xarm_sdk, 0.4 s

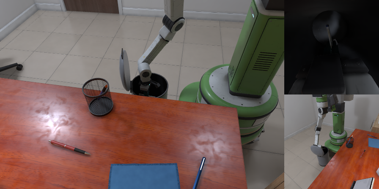R 455 -81 235, -2 -3 -100, -10 -99 3, 7. Camera 245 859 1278, 17 -66 -73, -98 -21 -4
arm.set_servo_cartesian([455.0, -81.2, 235.3, 178.4, 1.2, -6.0])
arm.set_gripper_position(61)

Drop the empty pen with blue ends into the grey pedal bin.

arm.set_servo_cartesian([454.7, -81.0, 232.8, 178.4, 1.1, -6.0])
arm.set_gripper_position(306)
